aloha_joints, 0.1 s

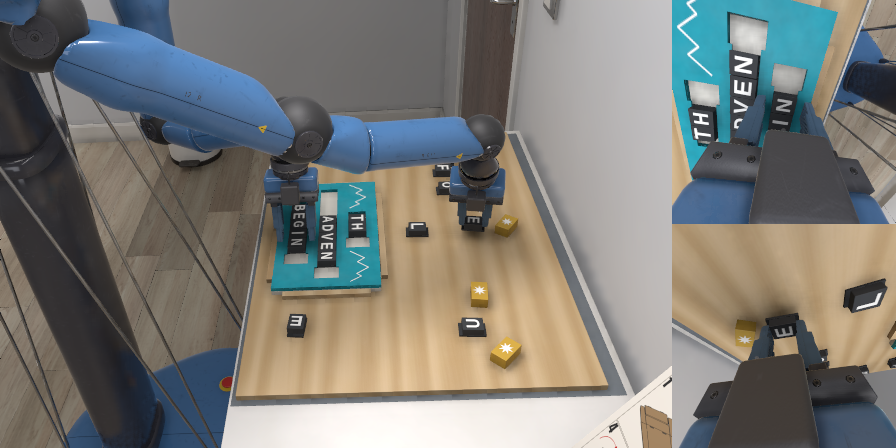R joints -21 48 32 16 -72 118, 658 65 833, 6 30 -95, -98 19 0, 33. L joints -32 -11 121 9 -105 -56, 318 29 840, 0 -18 -98, -100 1 0, 49. Torso joints 683. Base. Camera 443 -947 1590, -4 80 -60, 100 1 -6
[-0.554, -0.185, 2.114, 0.157, -1.833, -0.974, 0.52, -0.361, 0.846, 0.559, 0.282, -1.249, 2.052, 0.35, 0.683, 0.000, 0.000, 0.000]

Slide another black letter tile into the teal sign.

[-0.553, -0.189, 2.102, 0.157, -1.820, -0.978, 0.52, -0.361, 0.859, 0.521, 0.284, -1.226, 2.044, 0.25, 0.700, 0.000, 0.000, 0.000]
